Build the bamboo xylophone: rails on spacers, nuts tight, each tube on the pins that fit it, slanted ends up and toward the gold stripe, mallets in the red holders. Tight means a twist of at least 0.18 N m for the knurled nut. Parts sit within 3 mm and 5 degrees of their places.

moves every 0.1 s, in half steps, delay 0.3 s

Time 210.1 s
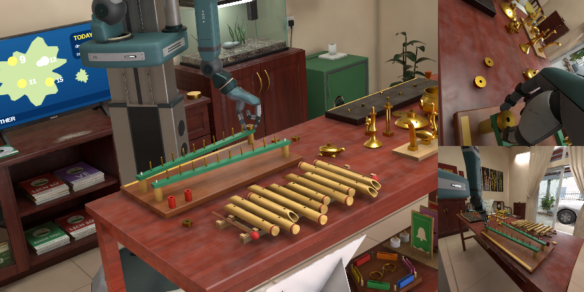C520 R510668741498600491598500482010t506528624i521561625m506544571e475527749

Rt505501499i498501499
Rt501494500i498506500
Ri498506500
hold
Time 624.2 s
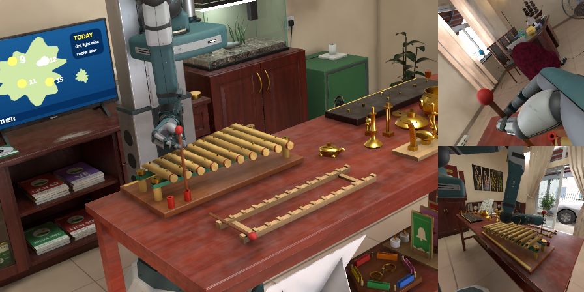C520 R461643641562521424422504438000t515537625i516556626m506544565e451546691

R500518500
R500522500
R500524500
R498522500
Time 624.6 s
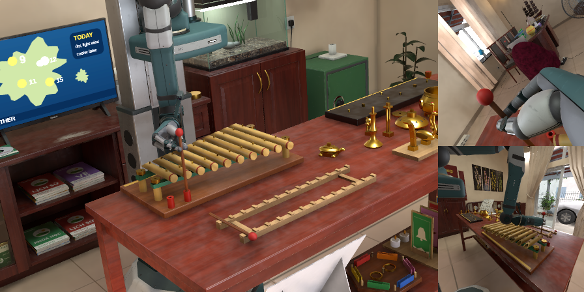C520 R461645641562521424422504438000t515537625i516556626m506544565e451549691

R498518500
R500512500
hold
hold
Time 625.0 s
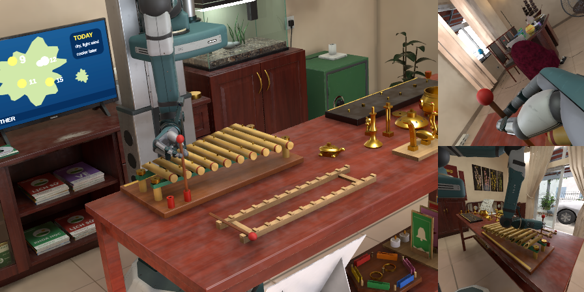C520 R461650641562520424422504438000t515537625i516556626m506544565e451553690

hold
Rt501504499i501496499
Rt499500500i500499500
Rt500498500i500502500
Rt500496500i499504500
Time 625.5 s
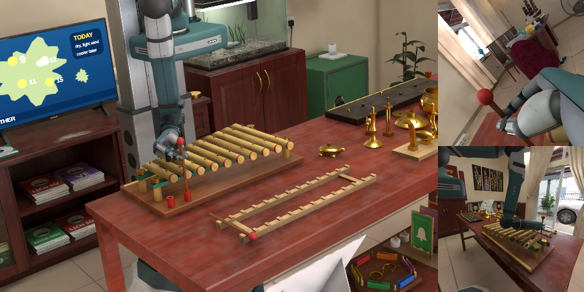C520 R461651641562521424422504438000t515537625i516556626m506544565e451554690

Rt501490499i499510499m500500502
Ri499510499m500498504
Rt500494499m500500507
Rt500498500i500502500
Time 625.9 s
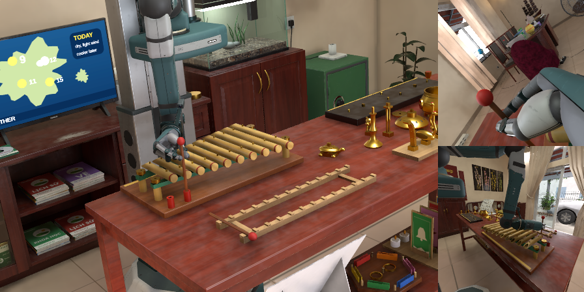C520 R461650641562521424422504438001t515535625i516558626m506544565e451554690

hold
Rm500500502
Rm500500502
hold
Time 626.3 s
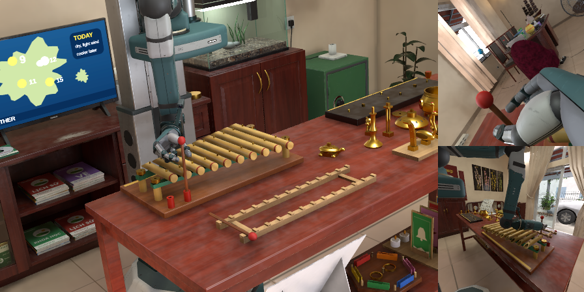C520 R461650641562521424422504438013t515527624i515567625m507543572e451554690

hold
R496498506502500500500
R489494511508502500500
R481488521516504501500m500500501
R476480529522506501500
R476466529530506500500
